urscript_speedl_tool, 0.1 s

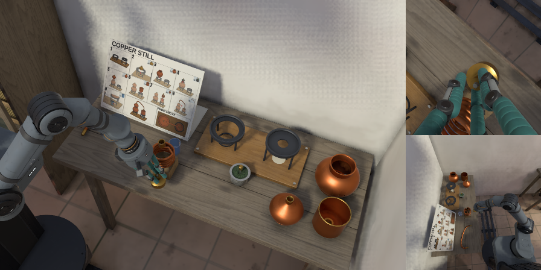R -143 1291 775, 37 93 -1, -51 20 -84, 23. Base. Camera 2121, 1 80 59, 100 -1 0

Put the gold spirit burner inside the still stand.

speedl(in_tool([0.176, -0.081, -0.074, 0.03, 0.00, -0.16]), a=5)
rq_move(221)
set_base([0.000, 0.000, 0.00])
